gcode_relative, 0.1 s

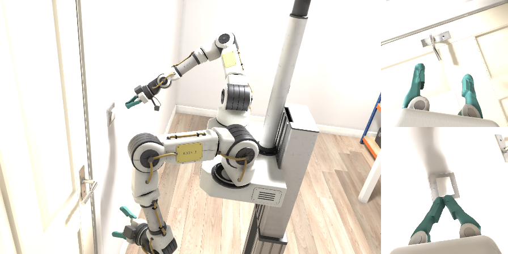R 522 -276 1189, 76 30 -58, -37 93 0, 0. L 401 237 1012, 85 -50 -16, 15 52 -84, 72. Camera 156 985 1834, 5 -87 -49, -99 -12 10

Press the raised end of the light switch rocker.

T1 G91 G1 X0.5 Y2.8 Z-1.7 A0.8 B-1.7 C0.1 S0.0
T2 G91 G1 X4.1 Y-3.5 Z-1.2 A-1.8 B0.6 C1.8 S72.0
